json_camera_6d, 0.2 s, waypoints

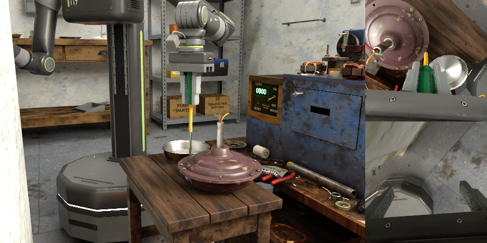R -679 -85 1135, 0 98 21, -93 -8 36, 110. L 20 -56 848, 0 98 21, -81 -12 57, 20. Camera 778, 0 -98 -21
{"right": {"position": [-0.679, -0.085, 1.135], "rotation": [-0.373, 0.193, -0.907, -0.928, -0.081, 0.364], "gripper": 0.110}, "left": {"position": [0.020, -0.056, 0.848], "rotation": [-0.580, 0.169, -0.797, -0.815, -0.124, 0.567], "gripper": 0.020}}

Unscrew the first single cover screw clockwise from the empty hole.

{"right": {"position": [-0.678, -0.085, 1.135], "rotation": [-0.373, 0.193, -0.908, -0.928, -0.081, 0.364], "gripper": 0.110}, "left": {"position": [0.020, -0.059, 0.848], "rotation": [-0.578, 0.167, -0.799, -0.816, -0.119, 0.566], "gripper": 0.000}}
